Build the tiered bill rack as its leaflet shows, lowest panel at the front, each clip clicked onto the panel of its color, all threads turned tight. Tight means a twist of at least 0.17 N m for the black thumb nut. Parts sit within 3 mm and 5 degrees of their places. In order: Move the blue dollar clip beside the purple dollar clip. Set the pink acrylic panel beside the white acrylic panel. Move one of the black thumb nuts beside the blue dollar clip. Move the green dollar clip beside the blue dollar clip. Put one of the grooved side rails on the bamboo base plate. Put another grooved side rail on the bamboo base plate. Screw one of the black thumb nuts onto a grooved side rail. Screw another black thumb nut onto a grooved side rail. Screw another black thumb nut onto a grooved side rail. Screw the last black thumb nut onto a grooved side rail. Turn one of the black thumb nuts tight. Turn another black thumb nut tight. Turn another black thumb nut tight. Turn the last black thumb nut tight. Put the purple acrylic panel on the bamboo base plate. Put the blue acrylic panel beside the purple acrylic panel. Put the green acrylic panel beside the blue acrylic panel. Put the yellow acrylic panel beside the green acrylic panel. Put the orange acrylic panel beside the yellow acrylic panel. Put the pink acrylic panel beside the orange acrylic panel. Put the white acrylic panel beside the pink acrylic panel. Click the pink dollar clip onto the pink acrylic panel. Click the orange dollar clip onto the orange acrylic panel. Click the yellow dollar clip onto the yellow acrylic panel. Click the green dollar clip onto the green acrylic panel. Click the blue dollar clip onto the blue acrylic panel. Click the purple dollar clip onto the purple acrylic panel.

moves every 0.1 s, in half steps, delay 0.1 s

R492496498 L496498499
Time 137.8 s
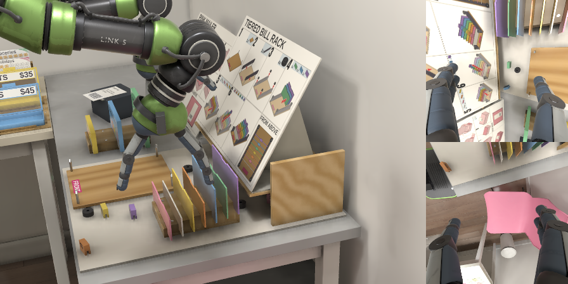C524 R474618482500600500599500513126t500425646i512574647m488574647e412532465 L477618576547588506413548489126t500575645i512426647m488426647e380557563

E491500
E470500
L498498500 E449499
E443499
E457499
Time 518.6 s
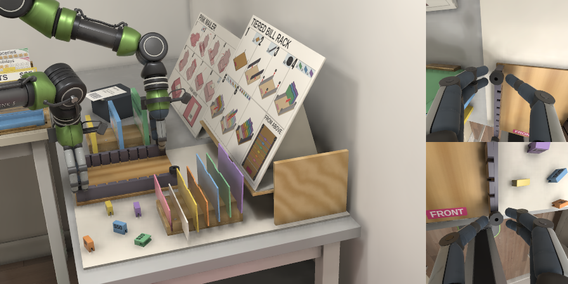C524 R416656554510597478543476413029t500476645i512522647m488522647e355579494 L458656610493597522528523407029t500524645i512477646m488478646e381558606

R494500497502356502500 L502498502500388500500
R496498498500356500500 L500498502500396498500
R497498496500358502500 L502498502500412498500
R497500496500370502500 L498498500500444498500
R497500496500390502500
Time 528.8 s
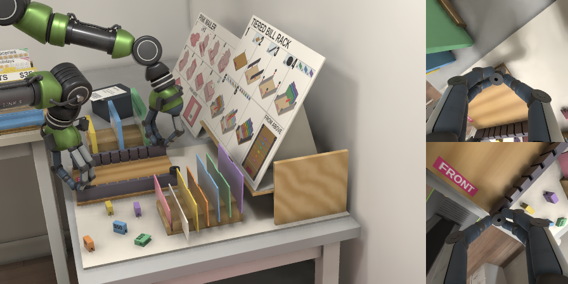C524 R416656554519597489586478454013t500485644i512516646m488514646e357579496 L459657610480597511586522454014t500518644i512487646m488485646e376562605

R500498500500548498500 L496498498500548500500t500478490i500519492m500519492
R500498500500544498500 L496498498500544500500t500477489i500520490m500520491
R500498500500528498500
L494496497500514502500i500516492
hold
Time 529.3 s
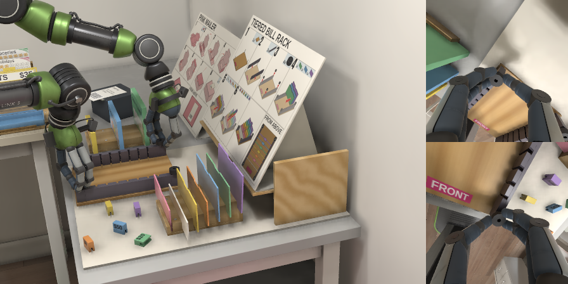C524 R416656554516597484572477434013t500485644i512516646m488515647e356579496 L459657610484598515572522434012t500517644i512491645m488485646e378561605

Li500514494m500521491
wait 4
Rt500523489m500478490
hold
R500496502500510498500 L494498497500508500500
R502498502500534498500 L494498497500524500500m500522490
R504498502500558498500 L492498497500540500500
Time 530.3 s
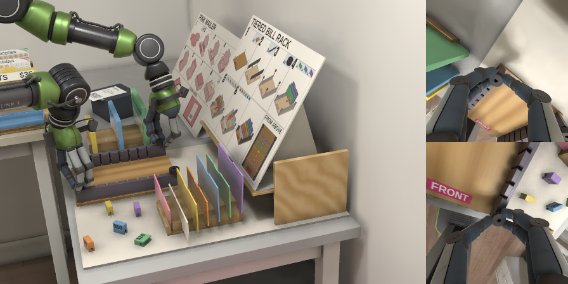C524 R416656554516597483569477432013t500485645i512516646m488515647e356579495 L459656610484597516570522432012t500517644i512491645m488485647e378561605

R504498502500580498500 L492498497500550502500
R504498502502588498500 L492498497500546502500
R504498502502586498500 L494496497500530502500
R502498500500572498500
R500498500500546498500 L496496500500506500500
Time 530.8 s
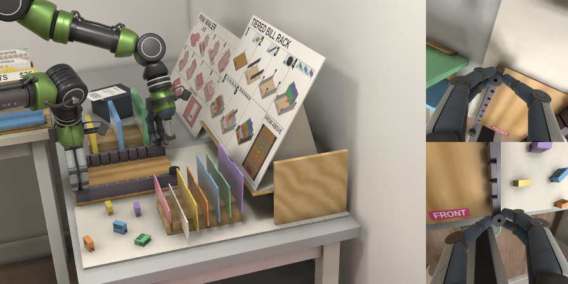C524 R417656555504597478522477405014t500485645i512515646m488517647e355579494 L459657610489597520548522415012t500517644i512490646m488485647e379560605

Ri500485493m500474487
R496498500
Ri500488494
hold
hold
hold
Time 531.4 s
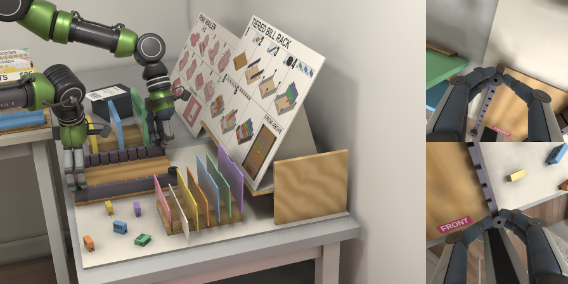C524 R417656555502597478508478403012t500485644i512512645m488517647e354579494 L459657610489597520548522415012t500517644i512490646m488485647e379560605

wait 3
R498498498498530500500 L496496501500520500500
R500498498498558500500i500488495m500473487 L496496501500536500500
R500498498500580500500 L494496501500550500500
R500498498500582498500 L496496501500550500500t500478491i500517492m500521490
R500498498500560498500i500491496m500471486 L498498502500536500500
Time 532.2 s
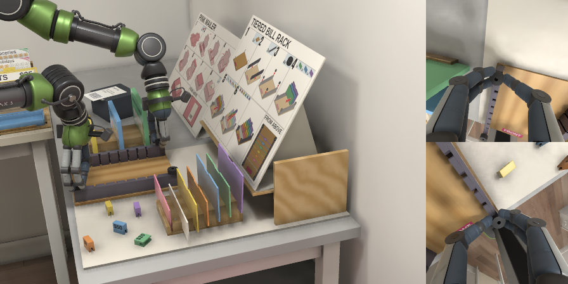C524 R417656555494597478477477405012t500485644i512510645m488518647e354579493 L458656610494598521530522407012t500517644i512488646m488487646e379559606

hold
hold
L498498502t500478490i500519491m500518491
hold
hold
Rt500523490m500471485
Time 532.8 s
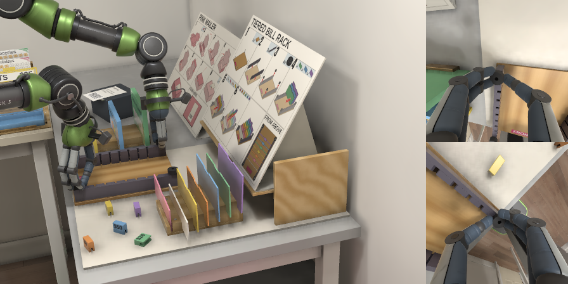C524 R417656555490598480460478411012t500485645i512510645m488518647e353579493 L459656610496598521519522404012t500518644i512488646m488488646e381558606

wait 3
Rt500519492i500494497m500476488 Lt500482493i500515493m500514493
Rt500507498i500498499m500490497 Lt500493498i500506498m500506498
Rt500499500i500501500m500501500 Lt500501500i500499500m500499500
Rt500498500i500502500m500502500 Lt500502500i500498500m500498500
Rt500497500i500504500m500503500 Lt500503500i500497500m500496500
R498500498498502500500t500496499i500505500m500504499 Lt500503500i500496500m500495500
Rt500494500i500510501m500504499 Lt500505500i500490500m500491500
Rt500493500i500510501m500502499 Lt500506501i500492500m500491501
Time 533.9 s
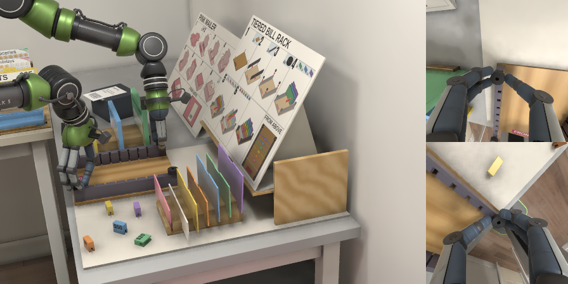C524 R417656555491597480459478412019t500481645i512513645m488521648e353579493 L458656610496598522519522404020t500522645i512485647m488485646e381558606

Rt500494501i500507502 Lt500504501m500494501
Rt500497501m500499500 Lt500499501i500498500
R498498500500498500500t500501501 Lt500497500
R494498501500474500500t500502500
R490498503500444500500
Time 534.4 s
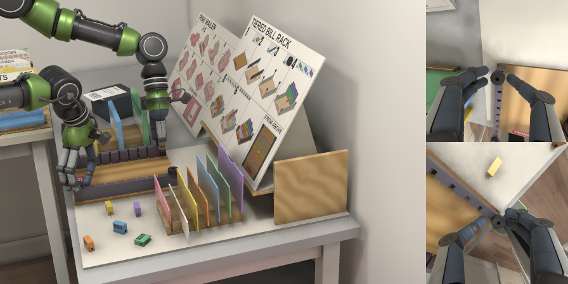C524 R417656554490597479459477411031t500475646i512522647m488523647e353579493 L458656610496598522519522404030t500524646i512477647m488477647e381558606

R488498503500416500500
R490500503500398500500
R492500501500390500500
R494498499500386502500
R496498500500384502500
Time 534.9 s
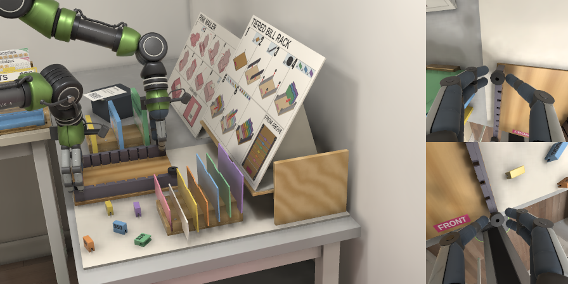C524 R415656555504597477516477404029t500476645i512522647m488523647e354579493 L458656610496598522519522404029t500524645i512477647m488477647e381558606

R496498498502386502500
R496500498502394502500
R496500498502406502500
R496498500500436500500
hold
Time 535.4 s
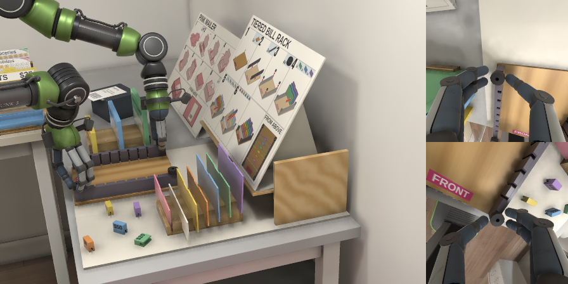C524 R415656554518597487581478446029t500476645i512522647m488523647e356579496 L458656610496598522519522404029t500524645i512477647m488477647e381558606

hold
hold
hold
Rt500505500i500495500m500495500 Lt500495500i500506500m500506500
hold
Ri500495500m500495500 Lt500495500m500506500
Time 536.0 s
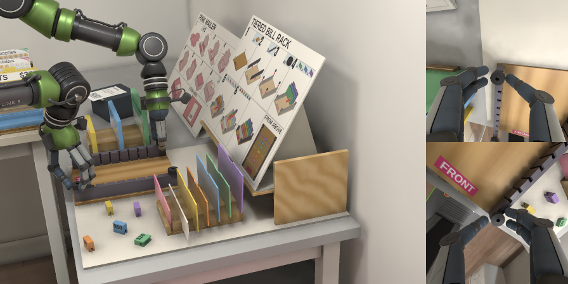C524 R415656555520597490588477458028t500477645i512521647m488522647e357579496 L458656610496598522519522404028t500523645i512478647m488478647e381558606

Rt500505500i500495500m500495500 Lt500501500i500506500m500506500
Rt500499500i500495500m500495500 Li500506500m500506500
Rt500499500i500499500m500495500 Li500506500m500506500
Rt500501499i500498499m500499499 Li500506500m500507500
Rt500512496i500492497m500493497 Lt500496499i500503499m500504499
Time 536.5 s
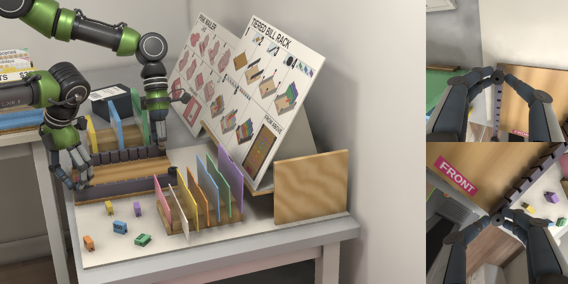C524 R415656555520597490588477458019t500480646i512517647m488516647e357579496 L458656610496598522519522404019t500522646i512486647m488486647e381558606

Rt500521492i500484494m500486494 Lt500486495i500510495m500511495
Rt500527487i500478490m500479490 Lt500476490i500516492m500517491
R500498500500508500500t500525488 Lt500475488i500518491m500519490
R500498500500524500500 Lt500482493i500513494m500513494
R500498500500540500500t500523489m500480491 Lt500481492i500515493m500515493
R500498500500550498500 Lt500479491i500517492m500517492
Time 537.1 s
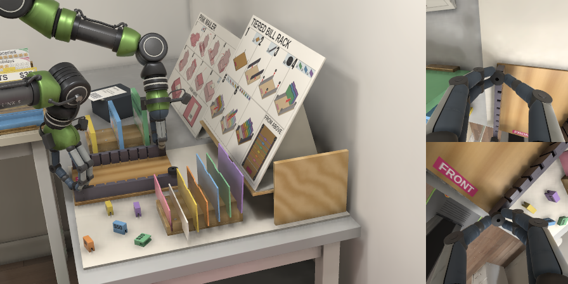C524 R415656555519597488585478452014t500484644i512515646m488515646e357579496 L458657610496598522519522404013t500519644i512489646m488489647e381558606

R500498500500544498500 Lt500476489i500519490m500519490
R500498500500528498500
hold
Ri500481492m500478490 Li500519491m500519491
hold
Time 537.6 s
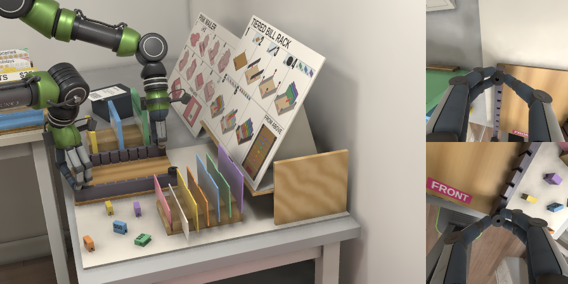C524 R415656555516597484571478434014t500484644i512514646m488516647e356579495 L458657610496598522519522404013t500519644i512489646m488489646e381558606

hold
hold
hold
L498494500
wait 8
R498498500500518500500
R498498500500536500500
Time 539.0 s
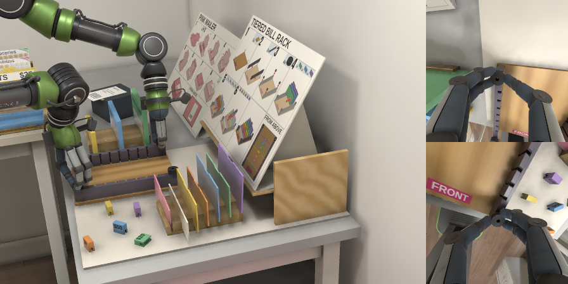C524 R415656555516597484571478433014t500484644i512513646m488516647e356579495 L458656610496598521519522404013t500519644i512489646m488489646e381558606

R500498500500550500500
R498498500500550498500i500483492m500477489
R498498500500536498500
Ri500485493
hold
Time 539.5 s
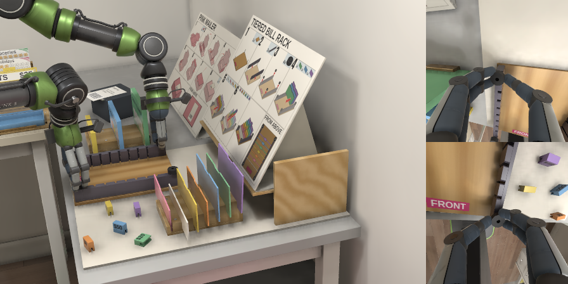C524 R416656555511597481549478416012t500484644i512511646m488516647e355579494 L458656610496598521519522404013t500519644i512489646m488489646e381558606

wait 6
Rt500519492i500489495m500480491 Lt500481492i500515493m500515493
Rt500507497i500496498m500492497 Lt500493498i500506498m500506498
Rt500499500i500501500m500501500 Lt500501500i500499500m500499500
Rt500498500i500502500m500502500 Lt500502500i500498500m500498500
Rt500497500i500503500m500503500 Lt500502500i500497500m500497500
R496500498t500497500i500504500m500503500 Lt500503500i500496500m500496500
Rt500493500i500510500m500506499 Lt500505500i500490500m500489500
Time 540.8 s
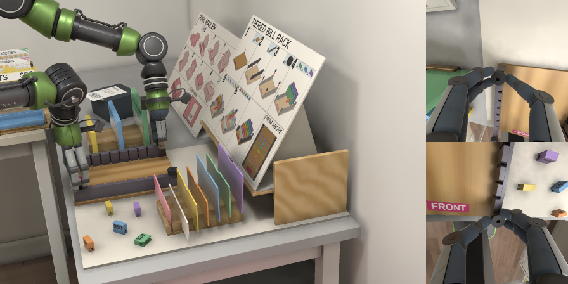C524 R416656555511597480547478415018t500481644i512513646m488519647e355579494 L459656610496598522519522404019t500523645i512487646m488487647e381558606

Rt500493501i500512501m500504500 Lt500506500
Rt500497501 Lt500503500
Ri500504501m500501500 Lt500499500i500496500m500497500
R498498500i500499500 L498496500t500496500
R498490500i500498500 L498490500
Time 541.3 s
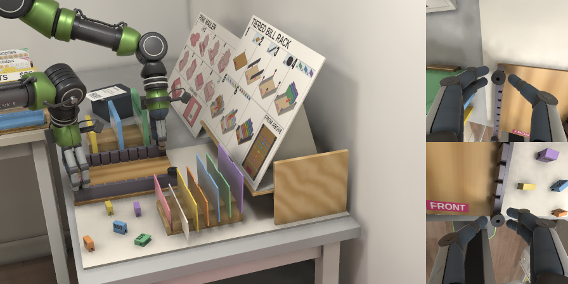C524 R415656555511597480547477414032t500475645i512525647m488523647e355579494 L459656610496598522519522404033t500527645i512477646m488476647e381558606

R498478500 L496478500500498500500
R502462498500494496500 L494456503500490500500
R508448497501486490500 L491430507498480498500
R521446494501470478500 L484406518497464494500
R531450494502456468500 L472394531495448491500
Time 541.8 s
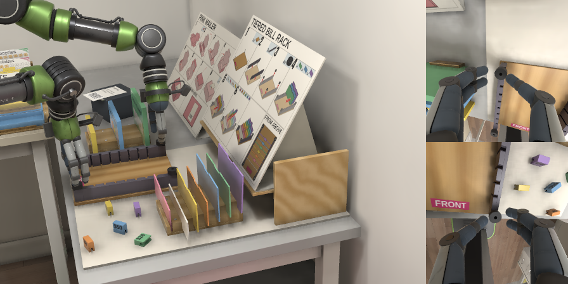C524 R417650555515597481550476417031t500476645i512523647m488524647e353579492 L458648611495598521526521406031t500524645i512477646m488476647e372564606

R541464491503440458500 L454402549493432491500
R548476488502430452500 L442420565491420491500
R554486486500422448500 L430450580489414489500
R556488487496418447500 L425474588489410489500
R558490485494418449500 L423492587489410489500
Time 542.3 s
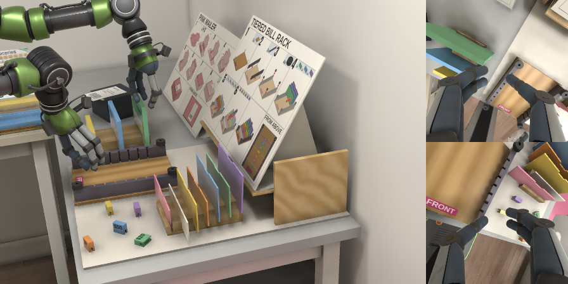C524 R428643553551586500573456447031t500476645i512523647m488524647e346578487 L447630623494599511572512432031t500524645i512477646m488476647e352574608

R558490485490416450500 L428498582491410489500
R558490485488416452500 L441500567491416489500
R558490485484416454500 L455498551493426489500
R558490485481416455500 L470498533495444491500
R560490485479416457500 L482498518497462496500
